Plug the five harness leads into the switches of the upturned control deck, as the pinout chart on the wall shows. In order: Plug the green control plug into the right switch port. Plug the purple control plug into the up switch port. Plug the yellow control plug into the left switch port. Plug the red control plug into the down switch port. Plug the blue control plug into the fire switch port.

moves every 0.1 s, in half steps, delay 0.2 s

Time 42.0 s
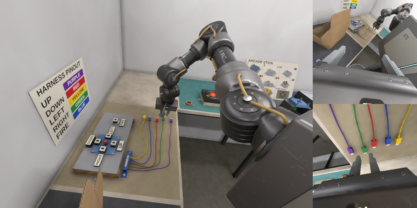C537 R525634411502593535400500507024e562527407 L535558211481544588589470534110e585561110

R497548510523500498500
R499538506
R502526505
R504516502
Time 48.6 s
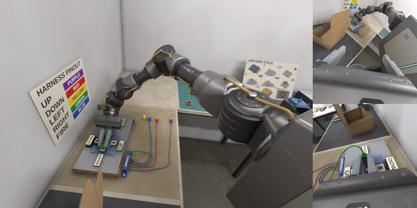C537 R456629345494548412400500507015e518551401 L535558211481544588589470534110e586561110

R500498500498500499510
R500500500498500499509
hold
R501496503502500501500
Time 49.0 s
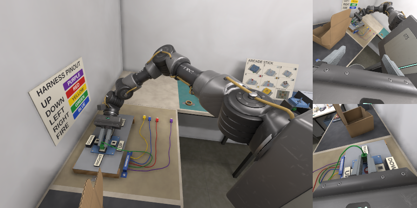C537 R456629345494548412400500507015e518551401 L535558211481544588589470534110e586561110

R505484516506500501500
R515470532512502499500
R536460549523502498500e557476521
R555460560533500496500
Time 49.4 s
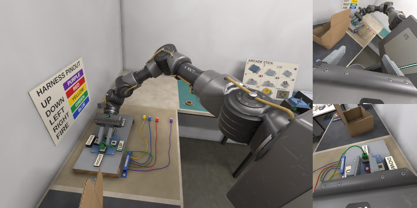C537 R457627347494550414400500507024e519551401 L535558211481544588589470534110e586561110

R568466565538500496500
R576474568538500496500
R582480569538500496500
R585486566538500494500e573452511
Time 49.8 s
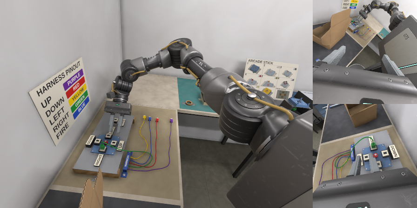C537 R468619359494568427400500509024e531544406 L535558211481544588589470534110e586561110

R586492565538500494500
R586496565538500496500
R586500565538500496500
R587502563538502496500e568456493
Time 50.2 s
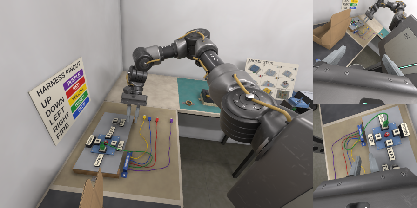C537 R486617373496585448400501509024e546534408 L535558211481544588589470534110e586561110

R588506561538502496500e567462491
R590510562538502496500e562464488
R590512562538500496500e558466486
R587516558538500496500e554472486
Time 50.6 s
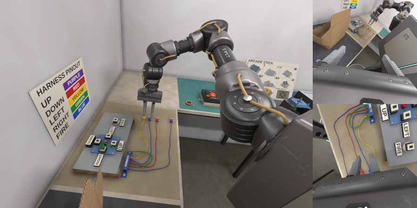C537 R504618386498596472401501510024e560525407 L535558211481544588589470534110e586561110

R589524559538502494500e546480487
R585528557538502496500e546488489
R577532551538502496500e534498494
R567538544538500496500e516508499
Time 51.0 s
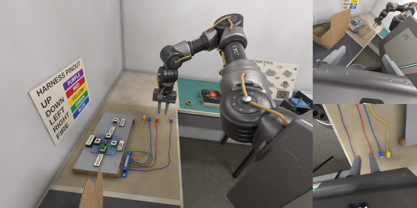C537 R522622398501600498401501512024e572519404 L535558211481544588589470534110e585561110

R549540531536500495500e496516507
R534540521533502496500
R518532513526502497500
R508524506516500499500
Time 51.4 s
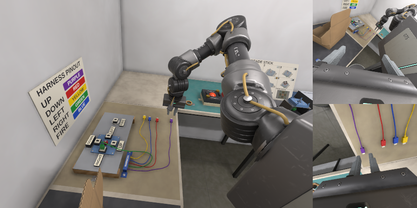C537 R535629406503597524401500512024e576520403 L535558211481544588589470534110e586561110

R504514502509500500500
R500506500
R500502500
R500500500
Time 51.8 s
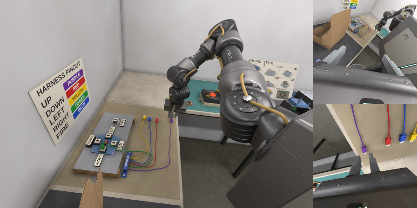C537 R537634407504594534401500513024e571524405 L535558211481544588589470534110e585561110

hold
hold
R504524506515500496500
R503546513529498496500
R497552510523496498500
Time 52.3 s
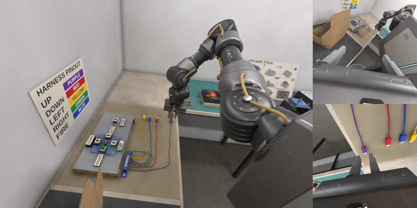C537 R537634407504594535401500513024e571524406 L535558211481544588589470534110e586561110

R498540508
R502526505
R504516502
R501508498
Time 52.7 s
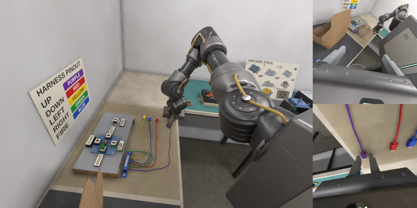C537 R537644409505588547401500512024e557532408 L534558211481544588589470534110e585561110

hold
hold
R499500502500500500476
hold
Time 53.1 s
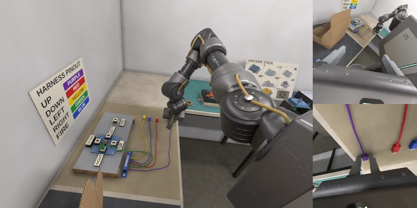C537 R537645409505588546401500511024e557534408 L535558211481544588589470534110e586561110

hold
hold
hold
hold
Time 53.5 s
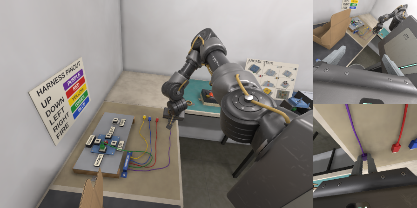C537 R537645410505588547401500511015e557534408 L535558211481544588589470534110e586561110

hold
R497482496491500500500e537486498
R491460491479500501500
R480444481470500503500
R466438470464500505500
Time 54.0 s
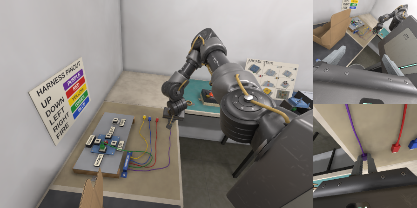C537 R536644409505589545401500511015e559533408 L535558211481544588589470534110e586561110

R447438458461500503500
R437444451461498503500e511474492
R430452448461498503500e499486497
R429458445460500505500e487498500
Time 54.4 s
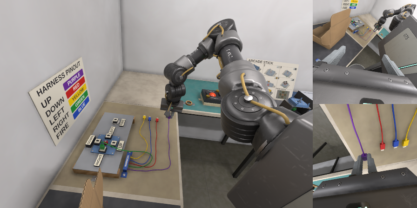C537 R530632404503597522401500511015e569523405 L535558211481544588589470534110e586561110

R428464442458500504500e476506504
R425468439458500504500e468516507
R425472439459498502500e464520509
R423474438460498505500e456528507
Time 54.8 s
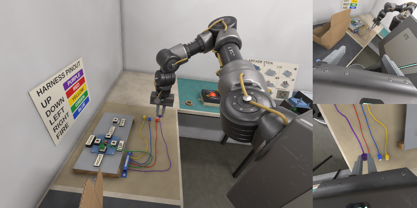C537 R515623393500600494401501510015e567522405 L535558211481544588589470534110e586561110

R423478440460500505500e456528507
R423480438460500505500e452534508
R423482438461500503500e445542507
R420486436460498505500
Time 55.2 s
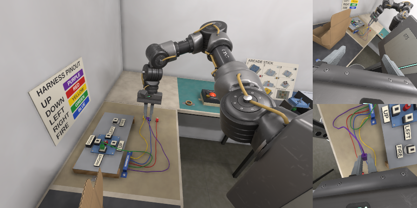C537 R500617380498594466400501509015e559526407 L535558211481544588589470534110e586561110

R422492437458498504500
R422494437458500504500
R426498442461500503500
R433504447461500503500
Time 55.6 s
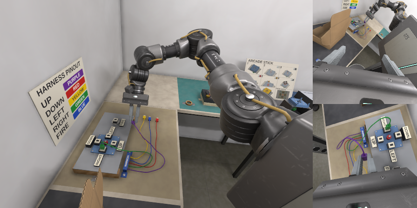C537 R484614368496581441400501508015e547535408 L535558211481544588589470534110e586561110

R442514454462500504500
R453520464464500505500
R471526477471500504500
R486528488477500502500
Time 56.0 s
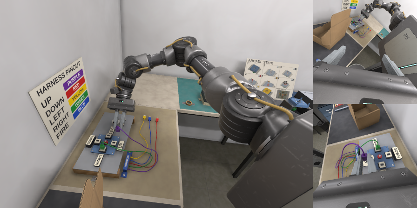C537 R469615357495561421400501507015e534543407 L535558211481544588589470534110e586561110

R497524496
R500518500
R500510500499502502500
R500506500
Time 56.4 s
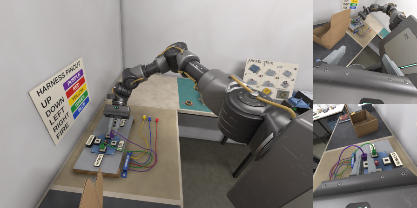C537 R465621353494547412400500506015e529549405 L535558211481544588589470534110e586561110

R500502500500500500500
hold
hold
R504508500
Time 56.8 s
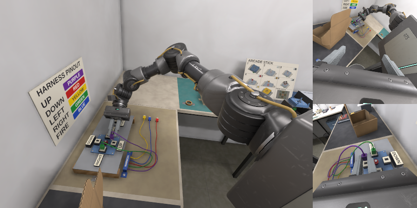C537 R465622353494547412400500507015e528549405 L535558211481544588589470534110e586561110

R509516500
R509520500
R503518499e498514499
R500516500e496512498
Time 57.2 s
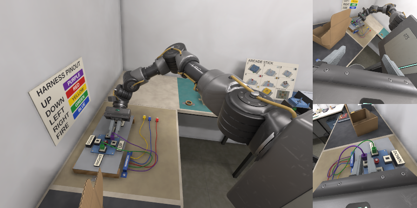C537 R466624353494547412400500507015e528550405 L535558211481544588589470534110e586561110

R500514500
R500516500
R502522501
R500528500
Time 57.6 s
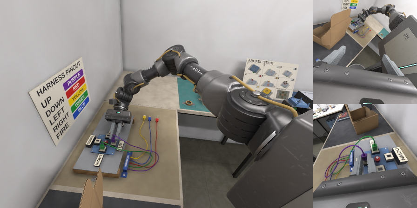C537 R466627353494547412400500507015e528551405 L535558211481544588589470534110e586561110

R500532500
R502526501
hold
hold
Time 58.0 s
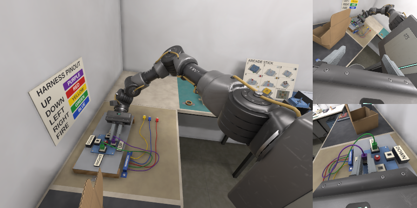C537 R466629353494545411400499507015e526552404 L535558210481544588589470534110e586561110

hold
R502512501
R500500500
R500496500
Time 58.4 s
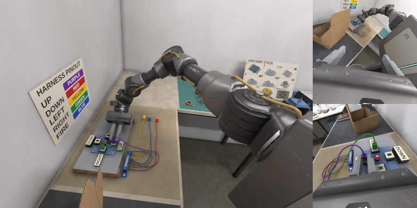C537 R466629353493544411400499507015e526553404 L536558210481544588589470534110e586561110

hold
hold
hold
hold
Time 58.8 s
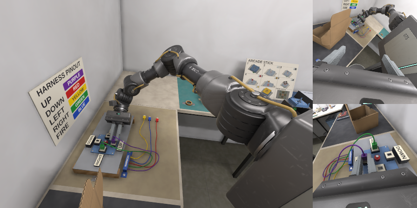C537 R466629353494547412400500507015e527552404 L535558211481544588589470534110e586561110

R500498500498500499510
R500500500497500501509
hold
R502498501502500501500
R504488511507500499500
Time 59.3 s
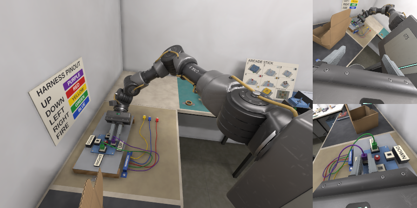C537 R466629353494546412400500507024e526552404 L535558211481544588589470534110e586561110

R505476522514500498500
R509468536525500499500
R516464545534498499500
R523464553538498499500
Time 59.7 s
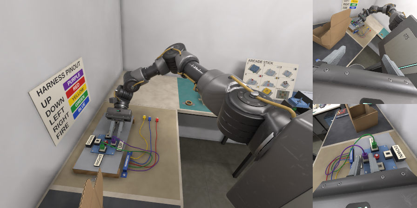C537 R467626356494552415400500507024e528550405 L535558211481544588589470534110e586561110

R526470560541498498500e529464505
R529476563541498498500
R532482562541498498500
R534488563541498498500
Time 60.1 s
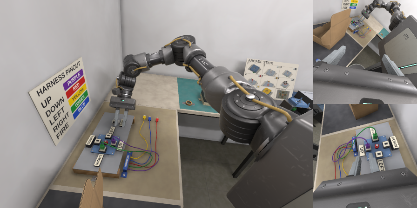C537 R471619368495573432400499506024e534541406 L535558211481544588589470534110e586561110

R534494563541498498500
R536498562541498498500
R536500562538498499500
R538506563540498500500
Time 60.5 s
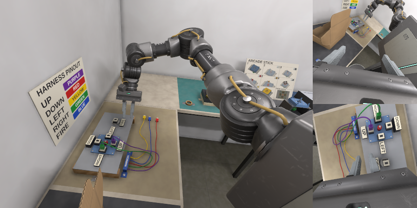C537 R478617381497590456400499505024e540534407 L535558211481544588589470534110e585561110

R538510563541498498500e521478499
R537514561541500498500e516486499
R535520560541500498500
R534528557540498500500
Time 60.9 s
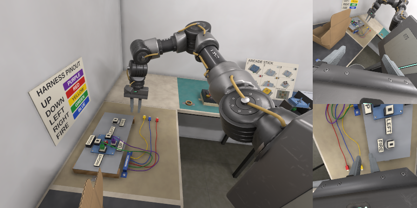C537 R486618394498599483400499503024e544527406 L535558211481544588589470534110e585561110

R534532553540498500500
R529538545541500498500
R523542536539500497500
R515542523538498499500
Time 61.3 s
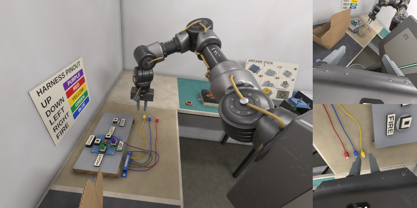C537 R493624405499599512400499502024e546525406 L535558211481544588589470534110e585561110

R509534513536498500500
R504526506528498498500
R501518503518500500500
R500510500509500500500
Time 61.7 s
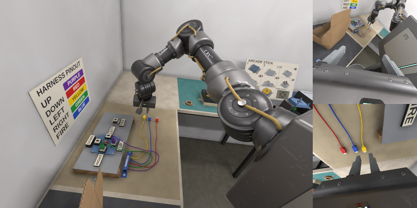C537 R496632409500593537400500501024e539528405 L535558211481544588589470534110e585561110

R502504501
hold
hold
hold
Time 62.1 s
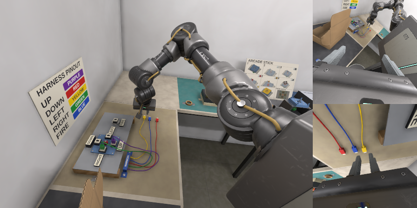C537 R496634410501591542400500501024e534530405 L535558211481544588589470534110e585561110

R501524507515502501496
R502546514529502501500
R500552513525500499500
R498540508
R502528505
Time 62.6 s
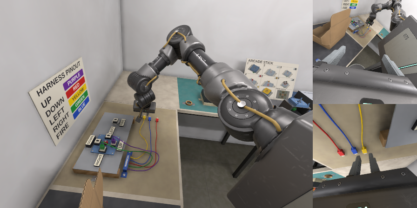C537 R497638411501586551400500502020e527535404 L535558211481544588589470534110e586561110

R503516504
R502508501
hold
hold
